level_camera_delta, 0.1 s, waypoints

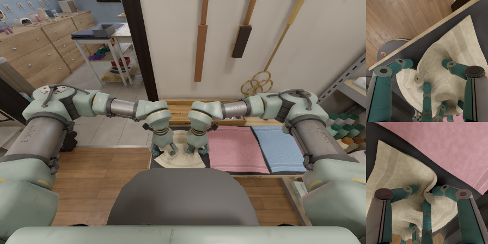R 60 524 285, 0 100 0, 0 0 -100, 30, tips 0 -29 143, 18 10 141, -16 9 140. L -83 522 286, 0 100 0, 0 0 100, 64, tips 0 42 146, 36 -21 147, -31 -18 146. Base. Head 0 49. Camera 540, 0 75 66, 100 0 0

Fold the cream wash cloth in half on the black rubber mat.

R500500500500501500503t500501501i503502503m497502504 L500501500500500500520t500505501i505498500m481488499 B500500500
